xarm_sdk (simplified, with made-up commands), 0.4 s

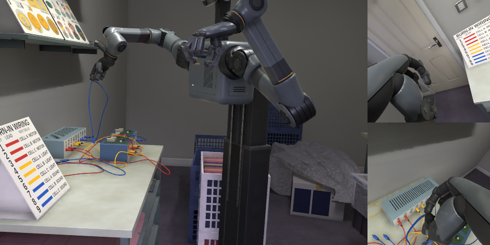R 468 -436 1195, 37 6 -93, -2 -100 -7, 0, tips 18 37 108, 24 51 110, 6 44 67, -13 42 59. L 392 440 1297, 20 -2 -98, -97 11 -20, 10, tips 18 -28 107, 26 -65 109, 6 -44 75, -13 -40 67. Base. Camera 923 1380 1307, -45 -88 -16, -89 45 4
right.set_servo_cartesian([468.0, -435.8, 1194.7, -175.5, -21.5, -3.0])
right.set_gripper_position(0)
right.move_thumb(17.6, 36.9, 107.5)
right.move_index(24.2, 50.7, 109.7)
right.move_middle(5.6, 44.3, 66.5)
right.move_ring(-13.4, 42.2, 59.0)
left.set_servo_cartesian([391.9, 439.8, 1297.1, -168.4, -0.1, -96.2])
left.set_gripper_position(90)
left.move_thumb(17.6, -27.7, 107.3)
left.move_index(25.6, -64.8, 108.7)
left.move_middle(5.6, -43.9, 74.6)
left.move_ring(-13.1, -39.7, 66.9)
base.move(0.0, 0.0, 0.0)

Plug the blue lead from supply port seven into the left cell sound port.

right.set_servo_cartesian([507.7, -395.8, 1171.5, -175.5, -21.2, 1.1])
right.move_thumb(17.7, 40.6, 105.7)
right.move_index(24.2, 46.7, 107.3)
right.move_middle(5.6, 44.7, 66.4)
right.move_ring(-13.5, 42.2, 59.1)
left.set_servo_cartesian([391.8, 440.1, 1296.9, -168.4, -0.1, -96.2])
left.set_gripper_position(91)
left.move_thumb(17.3, -28.1, 106.7)
left.move_index(25.5, -65.3, 108.3)
left.move_middle(5.6, -43.9, 74.5)
left.move_ring(-13.4, -40.5, 66.4)
